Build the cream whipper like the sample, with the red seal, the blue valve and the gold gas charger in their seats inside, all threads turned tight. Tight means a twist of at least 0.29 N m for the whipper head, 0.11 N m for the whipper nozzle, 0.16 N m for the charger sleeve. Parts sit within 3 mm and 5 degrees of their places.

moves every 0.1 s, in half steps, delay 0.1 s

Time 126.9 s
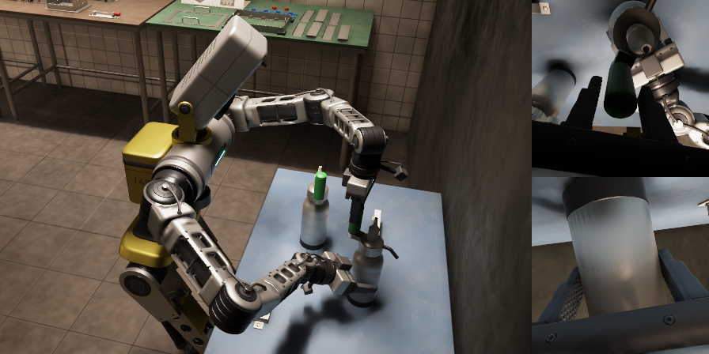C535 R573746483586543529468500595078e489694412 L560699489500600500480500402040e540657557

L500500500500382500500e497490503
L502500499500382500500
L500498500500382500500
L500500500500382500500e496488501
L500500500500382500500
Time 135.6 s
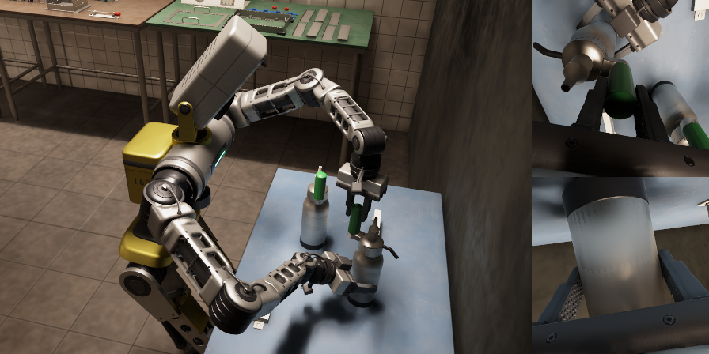C535 R573746483586543529468500595078e489694411 L560699489500600500420500560029e535645557

L500500500500612500500
L500500500500616500500
L500500500500618500500e507514502
L500500500500618500500
L500500500500618500500
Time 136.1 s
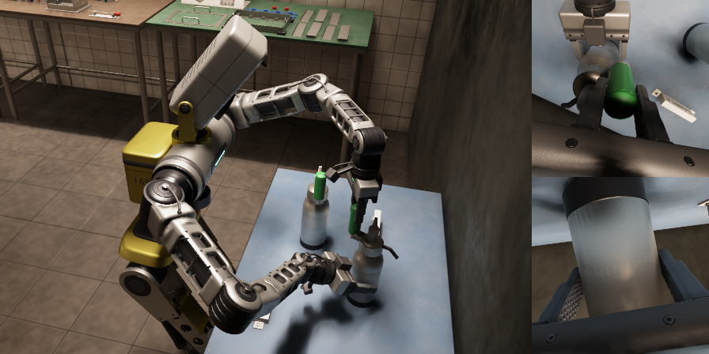C535 R573746483586543529468500595078e489694412 L560699489500600500511500599029e537649558

L500500500500618500500e505514502
L500500500500618500500
L500500500500618500500
L500500500500618500500e504510501
L500500500500618500500
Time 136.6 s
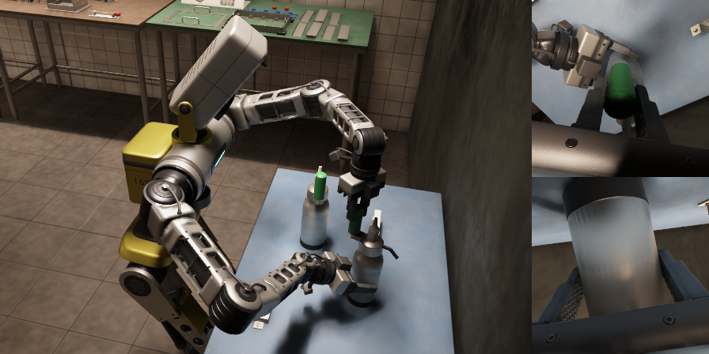C535 R573746483586543529468500595078e489694412 L560700489500600500593500537029e539653558

L500500500500618500500
L500500500500618500500e503508501
L500500500500618500500
L500500500500618500500
L500500500500618500500e502508499
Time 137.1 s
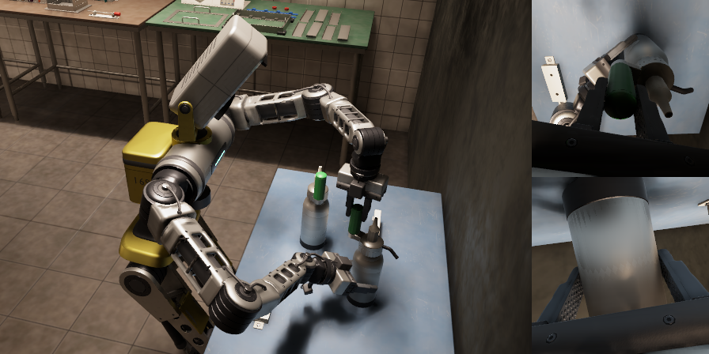C535 R573746483586543529468500595078e489694412 L560700489500600500575500434029e540656558

L500500500500618500500
L500500500500618500500
L500500500500618500500e502508499
L498500501500618500500
L498500501500618500500
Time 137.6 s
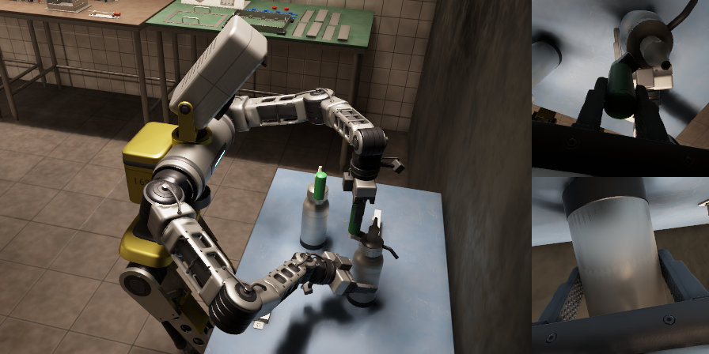C535 R573746483586543529468500595078e489694411 L560700489500600500477500403029e540658557

L500500500500618500500e502504499
L500500500500610500512
L500500500500570500500
L500500500500526500500
hold
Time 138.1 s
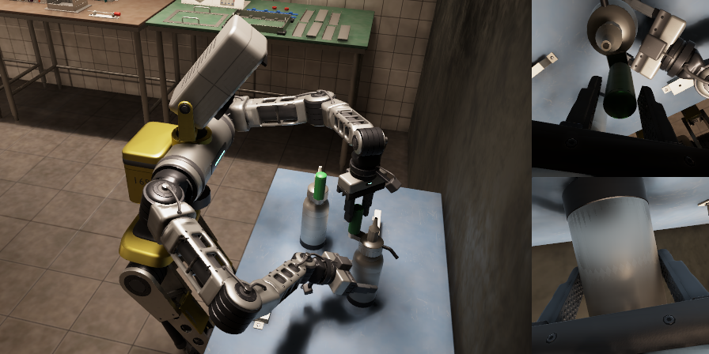C535 R573746483586543529468500595078e489694412 L560700489500600500411500454041e541659557

hold
hold
L500500500500452500500
L500500500500406500500e498492501
L500500500500386500500
L500500500500384500500
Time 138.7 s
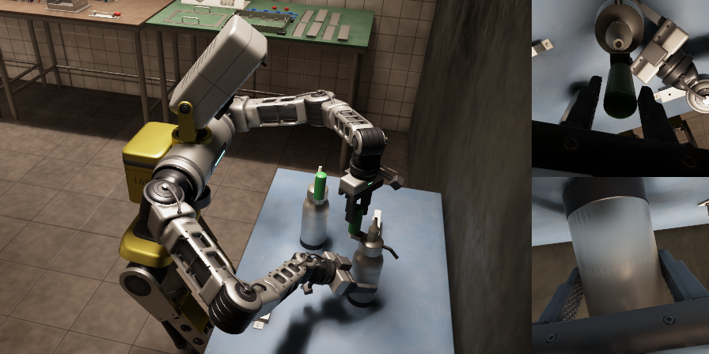C535 R573746483586543529468500595078e489694412 L560700489500600500439500420041e541658557

L500500500500384500500e496490501
L500500500500384500500
L500500500500384500500
L500500500500384500500e496488501
L500500500500384500500
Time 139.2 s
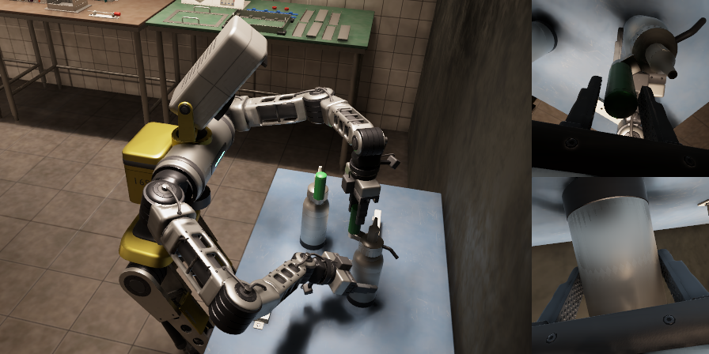C535 R573746483586543529468500595078e489694411 L560700489500600500541500409041e540656558

L500500500500384500500
L500500500500384500500e496488501
L500500500500384500500
L500500500498386501500
L500500500498386501500e496488501
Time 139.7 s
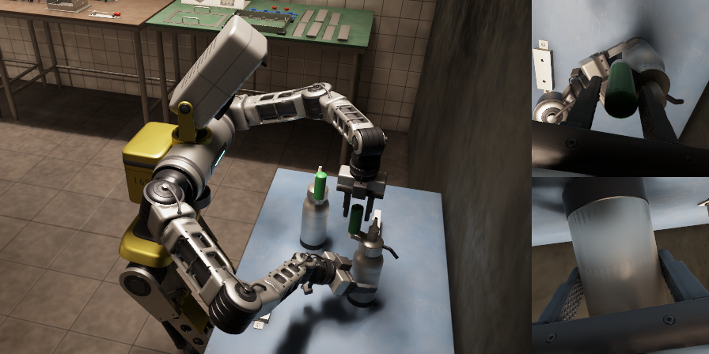C535 R573746483586543529468500595078e489694412 L560700489500600500600500493041e539654558

L501500502500384500500
L500500500500384500500
L500500500501384502500e493486498
L500500500500384500500
L500500500500384500500
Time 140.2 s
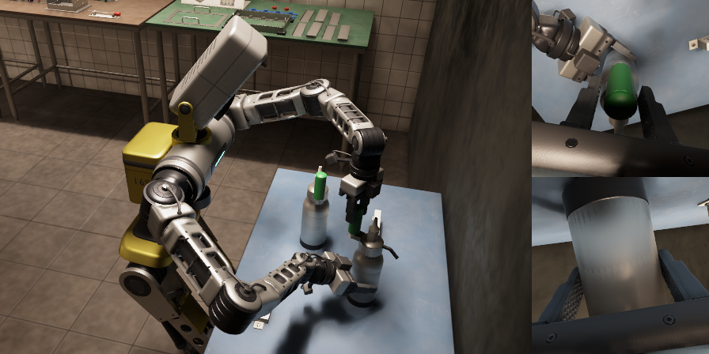C535 R573746483586543529468500595078e489694411 L560700490500600500554500584041e538650558

L500500500500384500500e493484498
L502500499500384500500
L500500500500392500500
L500500500500432500500e495490498
L500498500500476500460
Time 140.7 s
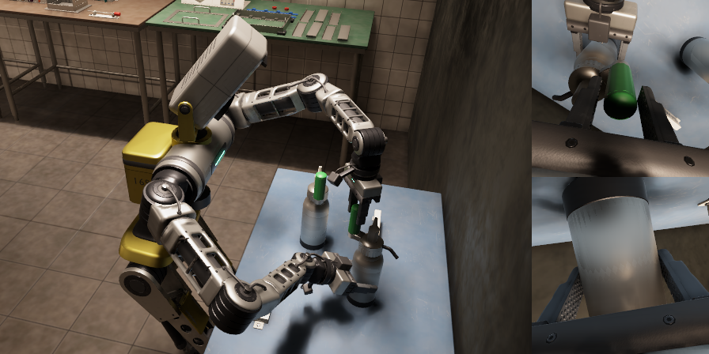C535 R573746483586543529468500595078e489694411 L560700490500600500458500591041e536647557

hold
hold
hold
L500502500500508500500
L500502500500546500500
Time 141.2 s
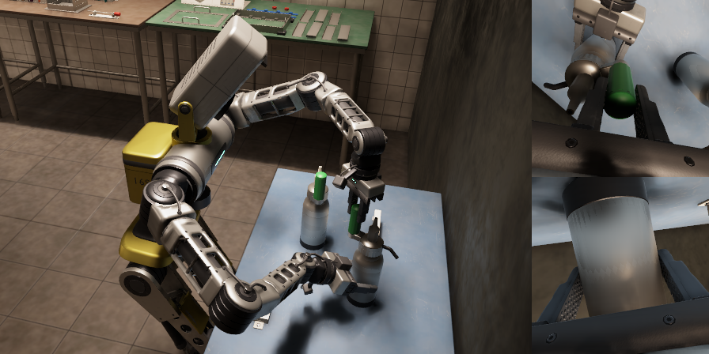C535 R573746483586543529468500595078e489694412 L560699489500600500455500589029e536646557

L500502500500588500500e506510504
L501502502498610501500
L500502500500614500500
L502502499500614500500e504514501
L502502499500614500500
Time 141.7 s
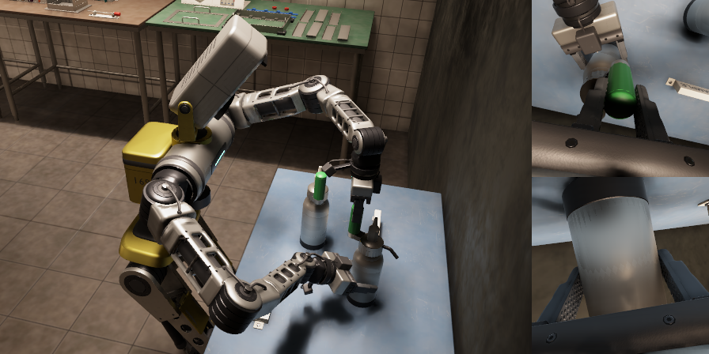C535 R573746483586543529468500595078e489694412 L560700489500600500537500593029e538650558

L500502500500612500500
L500502500500612500500e506512500
L500502500500614500500
L500502500500614500500
L500502500501614502500e503510497
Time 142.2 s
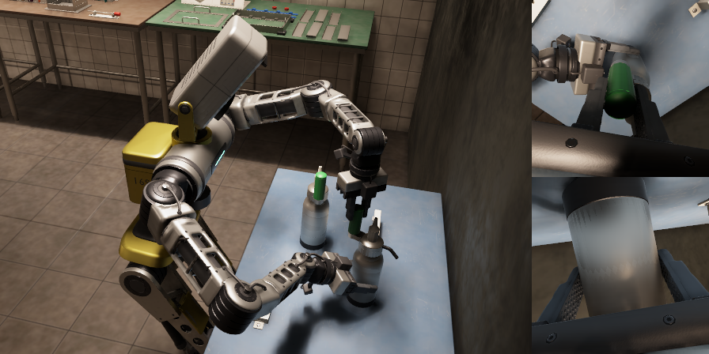C535 R573746483586543529468500595078e489694411 L560700490500600500599500515029e539654558

L500502500501614502500
L499502498500614500500
L500502500500614500500e503508497
L500502500500614500500
L498502501500612500500
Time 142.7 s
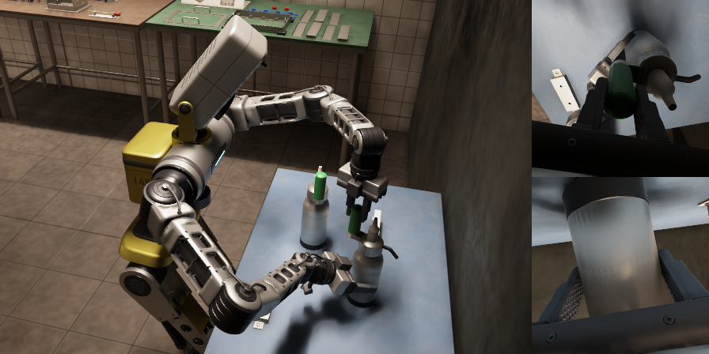C535 R573746483586543529468500595078e489694411 L560700489500600500562500421029e540656558

L498502501500612500500e503508497
L500502500502612499500
L500502500502604499500
L500502500500594500500
L500502500500578500500e500500500
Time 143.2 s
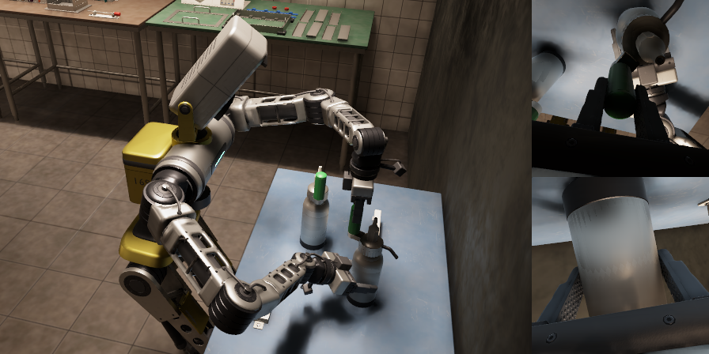C535 R573746483586543529468500595078e489695412 L560700489500600500468500405029e541659558

L500502500500564500500
L499502498500550500500
L498502501500538500500
L498502501500522500500
hold
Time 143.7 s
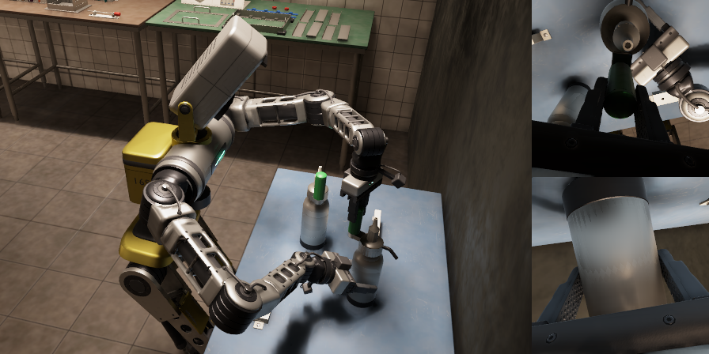C535 R573746483586543528469500595078e490695412 L560700490500600500430500429029e541659558

hold
L499502498500502500512
hold
hold
hold
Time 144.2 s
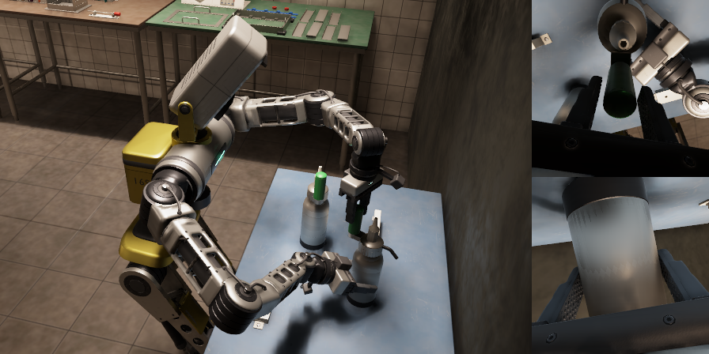C535 R573746483586543529468500595078e489694411 L560700489500600500428500430041e541659557

hold
L502498499
R500500500500500500530
hold
hold
hold
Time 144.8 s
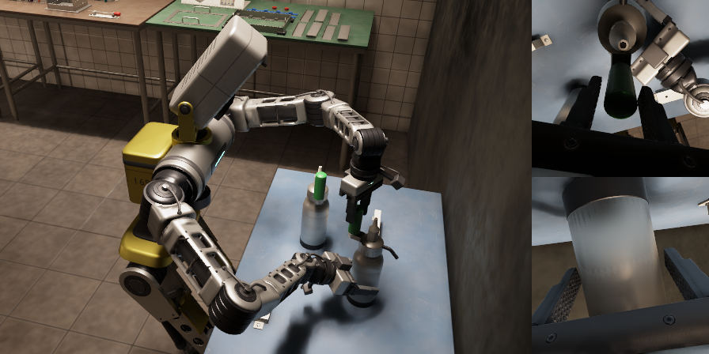C535 R573746483586543529468500595108e489694411 L560700489500600500428500430041e541659557

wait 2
L500494500
L500462500
L494428506500500500512
R500500500 L468422530e493456528
R498500501 L445436555500500500506e497448565
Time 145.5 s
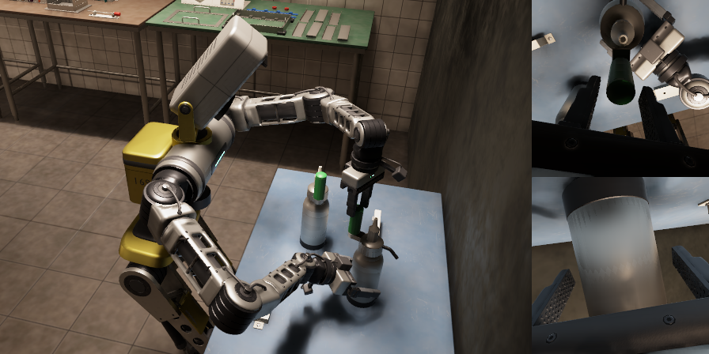C535 R573746483586543529468500595108e489694411 L559690490500600500428500430053e539653559

R486494496 L442462560e499460570
R471486489 L453486548e500482555
R451476481 L472498524
R437468477 L490500508
R436468480
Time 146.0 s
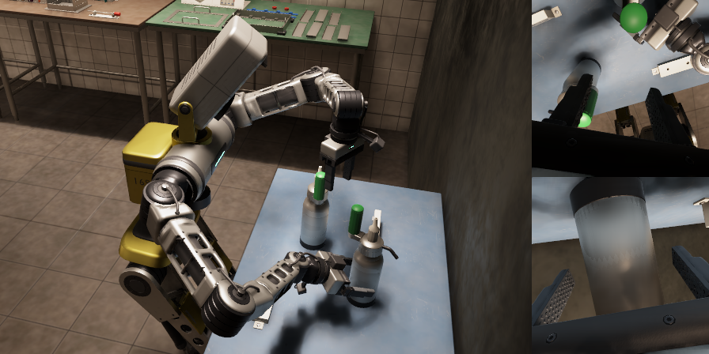C535 R565742480586543529468500595108e482692406 L548683502500600500428500430059e539648570

R447474482e457482475
R462480488e468484481
R476486491e480490490
R488496496e490496495
Re497498499
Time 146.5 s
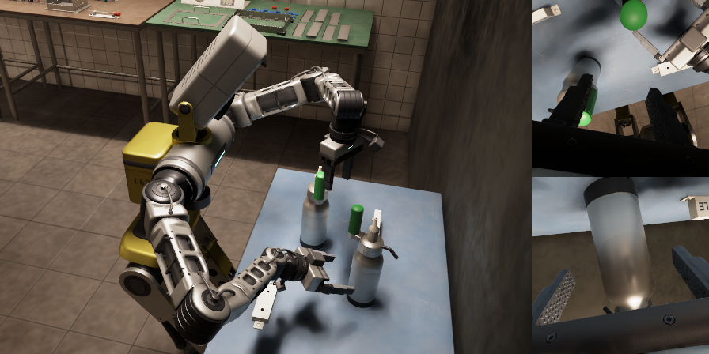C535 R554736476586543529468500595108e474688401 L548683502500600500428500430059e539648570

R501500502
hold
hold
hold
hold
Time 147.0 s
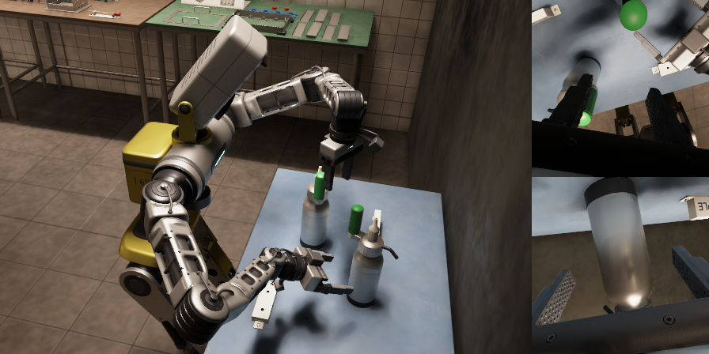C535 R554736477586543529468500595108e474688401 L548683502500600500428500430059e539648570

hold
hold
hold
hold
hold
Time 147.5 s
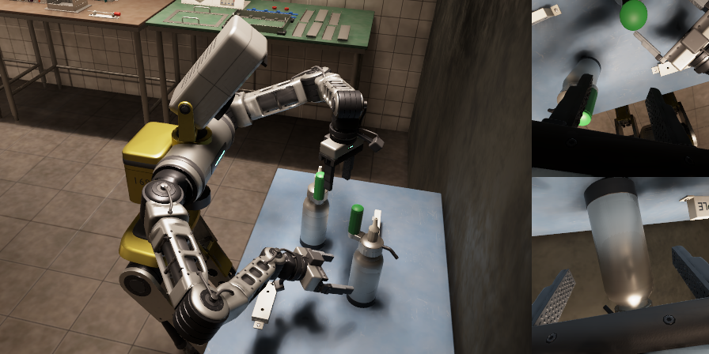C535 R554736477586543529468500595108e474688401 L548683502500600500428500430059e539648570

done
